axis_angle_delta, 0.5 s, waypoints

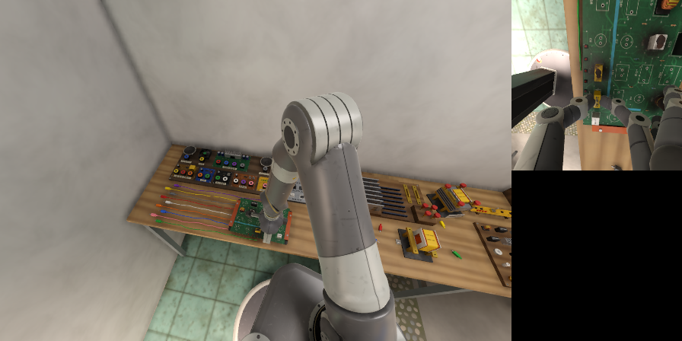R 308 272 52, -4 -1 -100, 98 21 -5, 5, tips 0 -15 175, 30 115 165, 0 14 177, -30 114 166. Base. Head 26 53. Camera 7 190 930, 53 26 -80, 44 -90 0

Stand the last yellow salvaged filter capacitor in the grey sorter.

position: 2.4 -1.2 4.9; rotation: -0.13 0.97 0.20 0.1; gripper: 0.0; thumb: 0.0 2.5 -1.4; index: 0.0 -1.6 1.0; middle: 0.0 -4.0 -2.4; ring: 0.0 -1.2 0.8
base: 0.0 0.0 0.0
head: -0.1 0.0
